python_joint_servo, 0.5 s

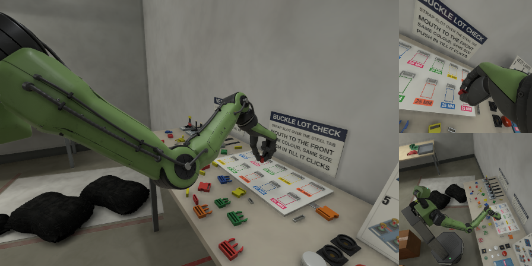R joints 35 31 80 -87 39, 604 -471 142, 2 -6 -100, 63 -78 6, 5, tips 15 37 124, 24 57 125, 6 56 125, -10 42 56. Torso joints 705. Base. Camera -52 -583 439, 83 46 -32, 49 -87 1
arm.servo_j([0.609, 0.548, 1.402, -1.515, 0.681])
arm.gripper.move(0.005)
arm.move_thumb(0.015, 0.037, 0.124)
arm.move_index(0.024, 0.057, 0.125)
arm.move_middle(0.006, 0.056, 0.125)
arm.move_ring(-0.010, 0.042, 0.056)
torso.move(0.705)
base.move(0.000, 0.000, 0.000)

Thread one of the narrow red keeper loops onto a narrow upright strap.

arm.servo_j([0.610, 0.544, 1.406, -1.520, 0.682])
arm.gripper.move(0.000)
arm.move_thumb(0.016, 0.051, 0.119)
arm.move_index(0.022, 0.051, 0.123)
arm.move_middle(0.006, 0.048, 0.122)
base.move(0.067, 0.005, 0.136)
